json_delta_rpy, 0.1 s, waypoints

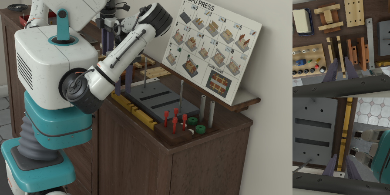R 317 42 58, 0 0 -100, -100 -9 0, 35. L 372 307 103, 0 0 -100, 9 -100 0, 28. Base. Camera -438 -1458 913, 44 77 -46, 88 -48 5

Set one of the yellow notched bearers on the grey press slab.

{"right": {"position": {"x": 0.0, "y": -0.4, "z": -30.3}, "rotation": {"roll": -0.1, "pitch": 0.2, "yaw": 0.3}}, "left": {"position": {"x": 0.2, "y": 0.0, "z": 0.0}, "rotation": {"roll": -0.3, "pitch": 0.1, "yaw": -0.4}}, "base": {"forward": -0.2, "left": 0.1, "turn_left": 0.0}}
